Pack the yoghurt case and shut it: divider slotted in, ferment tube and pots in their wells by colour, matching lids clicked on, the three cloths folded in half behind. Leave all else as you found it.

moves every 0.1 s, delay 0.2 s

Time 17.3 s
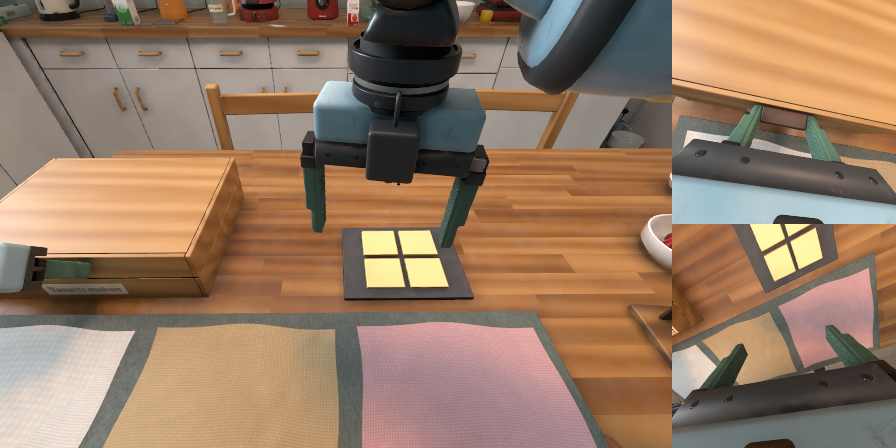C542 R512553303500600500598500483110e582510273 L408583316499579562600500501060e363579234 E510542

L500500500500500500490
L500500500500500500490
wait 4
L500498501
L500495502
L500491502
L500488503
L500485503
L500483504502500501500
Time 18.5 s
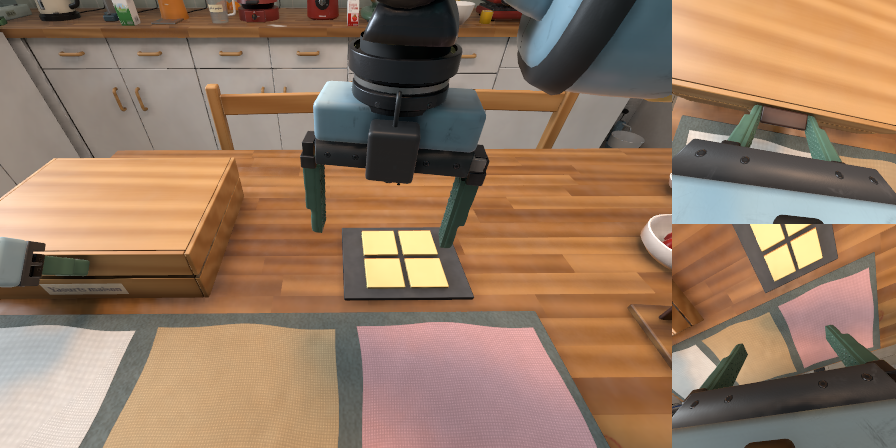C542 R512553303500600500598500483110e582510273 L408581316499580560600500501060e362576237 E510542

L500481505
L500478506
L500475508
L500474509
L500473511
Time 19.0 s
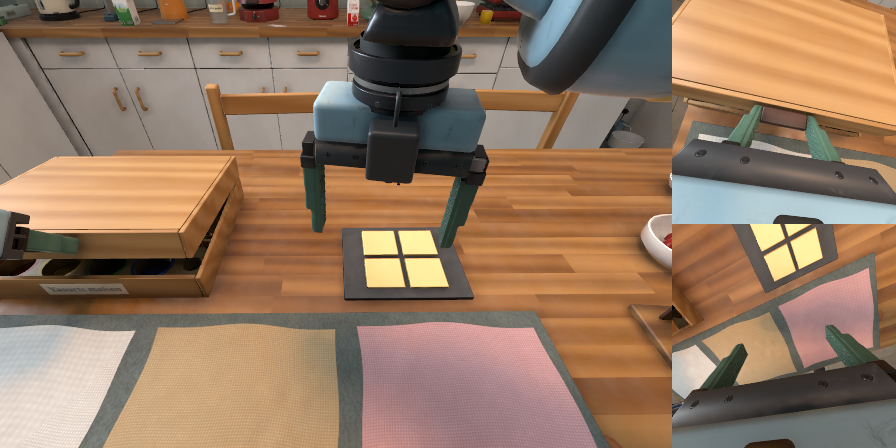C542 R512553303500600500598500483110e582510273 L408571319499579561600500502060e359565242 E510542

L500473512
L499474513501500501500
L499475513
L498478512501499500500e502436488
L499481511
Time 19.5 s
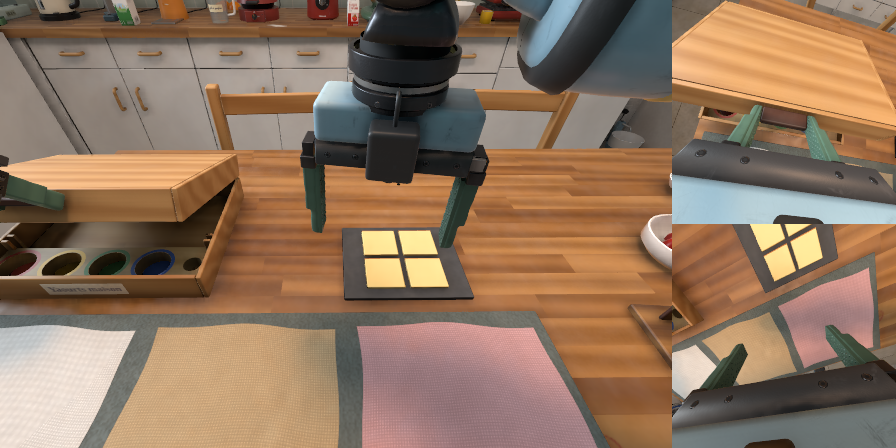C542 R512553303500600500598500483110e582510273 L408557325500579561600500501060e356536241 E510542

L499485509
L499490506
L499494503
hold
hold
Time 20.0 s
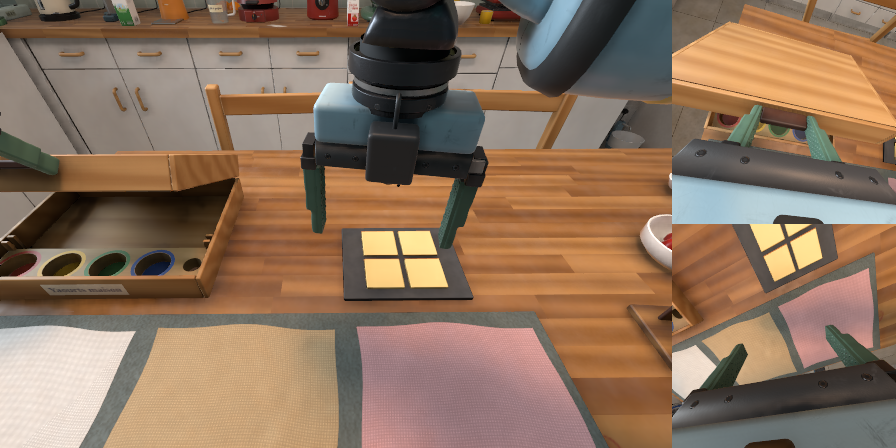C542 R512553303500600500598500483110e582510273 L408550330499580561600500501060e358520239 E510542

hold
L499495502
L500490506
L500486510
L500482513
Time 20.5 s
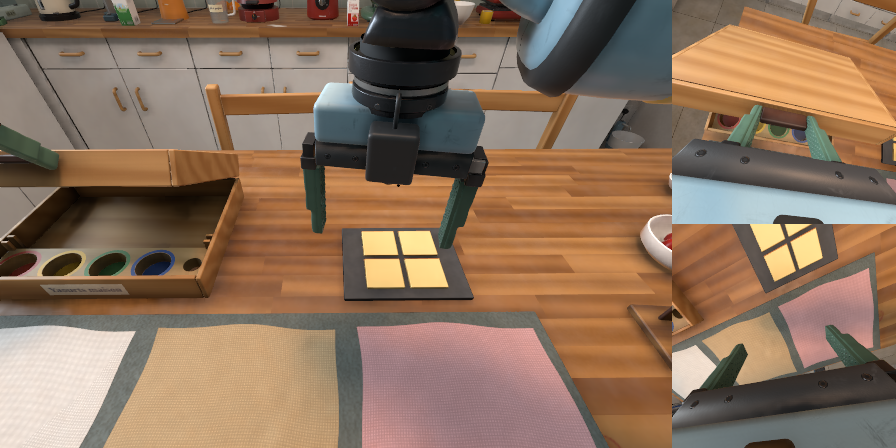C542 R512553303500600500598500483110e582510273 L408549331499580561600500501060e359517240 E510542

L500480516
L501479519
L501479521
L501480521502499500500
L501481522
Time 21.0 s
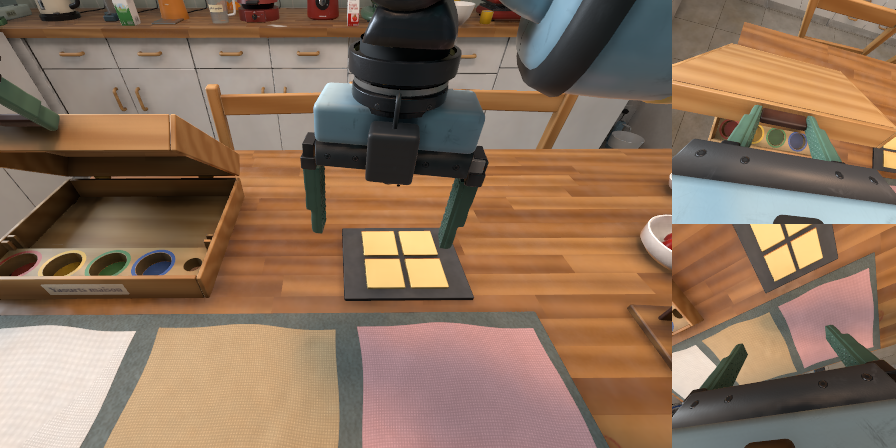C542 R512553303500600500598500483110e582510273 L408540340500580560600500501060e364507242 E510542

L502480523503500500500
L502481524505499500500
L502484523506499500500
L502485520506499500500
L502488516505499500500
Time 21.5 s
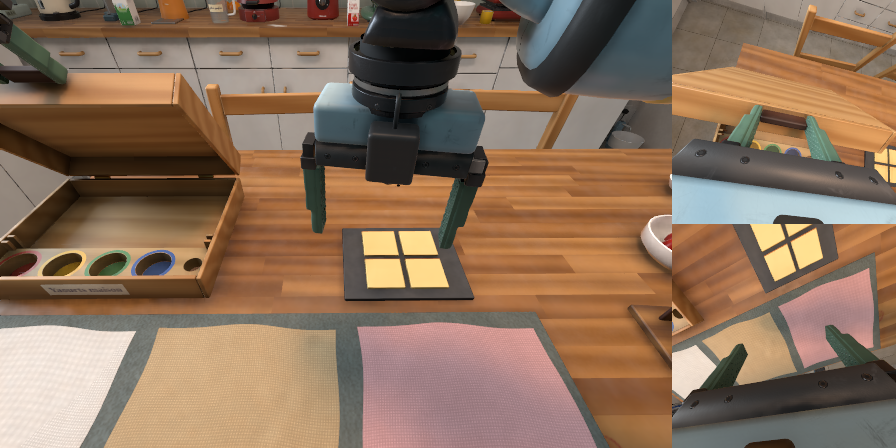C542 R512553303500600500598500483110e582510273 L407531353499577564600500501060e373497250 E510542

L503491511504499500500
L502494506
L503495502503500500500
hold
hold
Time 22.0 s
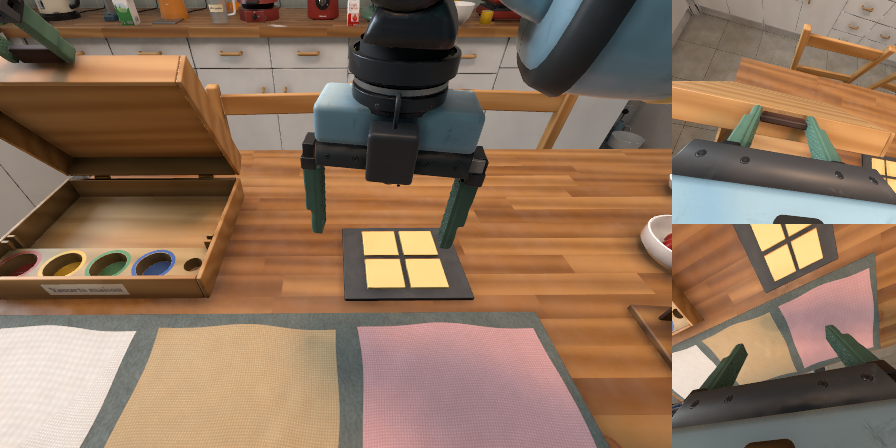C542 R512553303500600500598500483110e582510273 L407528359499574567600500501060e375496253 E510542

L502496499
L502496500
L501496504502499500500
L500495509503499500500
L500493515505499500500
L500492520506499500500
